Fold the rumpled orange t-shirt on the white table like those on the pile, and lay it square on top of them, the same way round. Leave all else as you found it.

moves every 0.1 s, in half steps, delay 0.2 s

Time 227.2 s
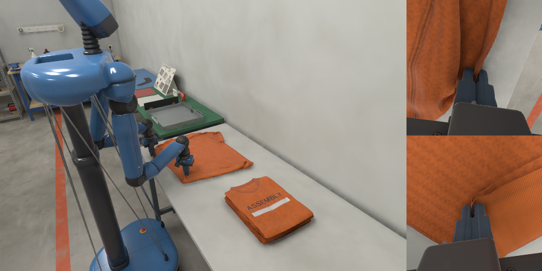C528 R466725555503599510597500478003e412677489 L403726615501600501411501454006e337671569

R502478487500524500500 L495494497
R501474483500532500500 L495492497501500498500
R501472481498536501500 L495490497
R503474480498536501500 L495490497
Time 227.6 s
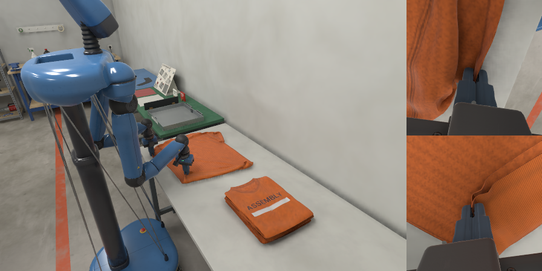C528 R466722553504599510594500467003e411677489 L403726614501600501411501454005e337671569

R503476482499534498500 L493492498
R503478480499534498500 L493494498499500498500
R503482480498536501500 L495492497501500498500
R502486479498536501500 L495492497
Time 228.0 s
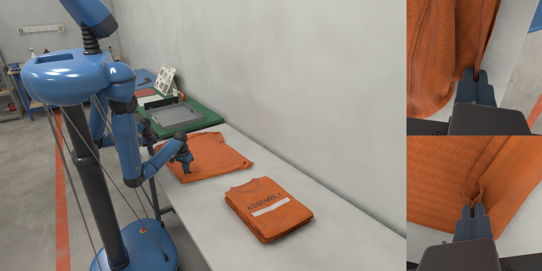C528 R466716549507599508582499443003e410677487 L401724614502600501411502454005e335670567

R504490478500534500500 L493492498
R504494476500534500500 L493494498
R504494476500534500500 L495494495
R502496477502534501500 L493494496501500498500
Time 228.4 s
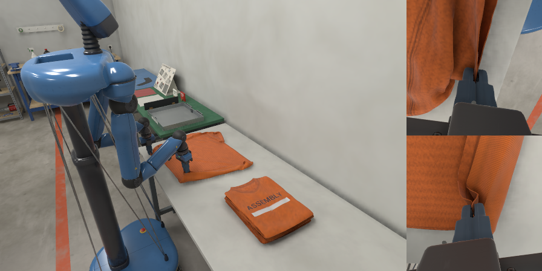C528 R467713544509599506564499423003e408677486 L400722613503600502411503454005e334669566

R504498476502536501500 L493492496
R503496474502536501500 L493494496
R504496472504534501500 L493494496
R504498472504534501500 L493494496
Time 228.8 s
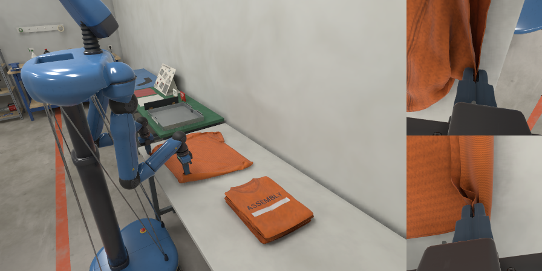C528 R468712539509599504540500409003e406677484 L399721613504600502411504454005e332668564

R504498472503536503500 L493494496
R505498474502534501500 L493494496
R507498473502534501500 L495494495
R507498473502536501500 L495494495
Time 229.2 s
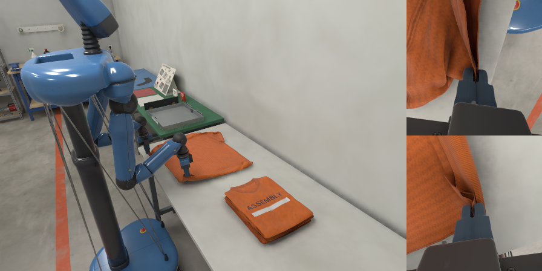C528 R469712533509599505514504401003e403676483 L397719612504600502411504454005e331667563

R505500474502536501500 L493496498501500498500
R505500476502534501500 L493496498
R506500477502534501500 L495496495
R504502478501534502500 L495496495
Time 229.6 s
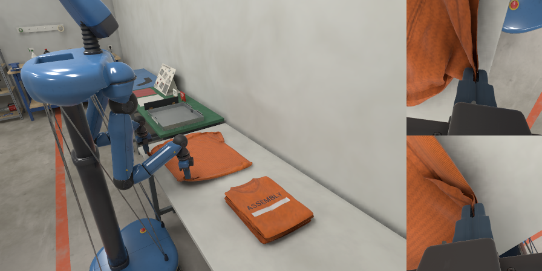C528 R470712527509599505487506401003e400676483 L396718611505600503411505454005e329666561

R505504480501534504500 L493496496
R507506479503534503500 L493496498
R507508479502536501500 L495496497
R505510480501536502500 L495496495
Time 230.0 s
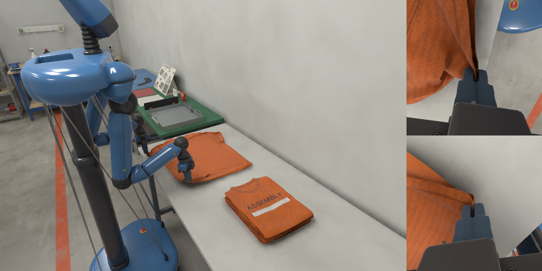C528 R471712522509600504462507408003e398676484 L394717610505600503411506454005e328665560

R505512480501534502500 L495498495
R505514480502534501500 L495498497501500498500
R503516482503534503500 L495496497
R505516482501534504500 L495496497
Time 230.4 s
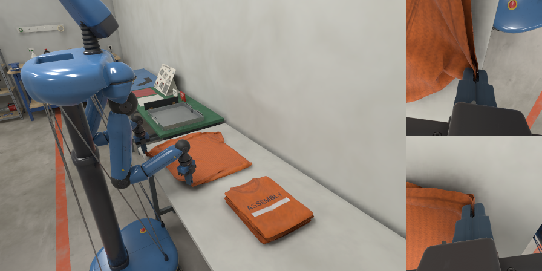C528 R473714517508600504438508422003e397675485 L393717609505600503411506454005e327664559

R507516481501534502500 L495498497
R506518484501534502500 L495498497
R502514487501528502500 L495498497
R502510491502520499500
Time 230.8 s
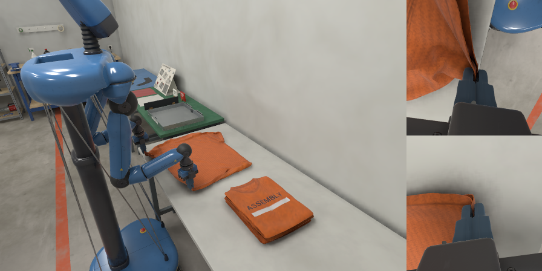C528 R474718513507600503420507441003e396675486 L392716609506600503411507454005e326663557

R501506496502510499500 L498500499
hold
hold
hold
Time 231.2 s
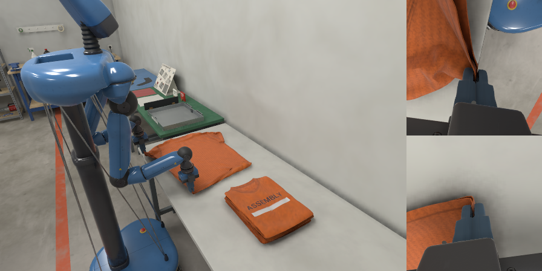C528 R474721511506600504411507455003e395675486 L391716608506600503411507454005e325662557

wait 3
R504494501 L512490505501502498500
R507488502 L525480514503502495500
R512482505 L538470522502500493500
R517480508 L549464527504500491500
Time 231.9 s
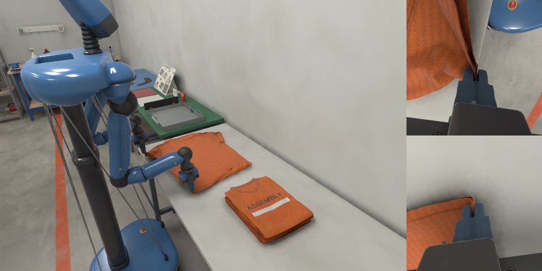C528 R474720511507600504411507454003e395675487 L392715609507600504411508455005e325662557

R519480509 L554462530505500490500
R520482511499500498500 L554462530505500490500
R520484511 L556464530504500491500
R522486510 L556464530505500490500
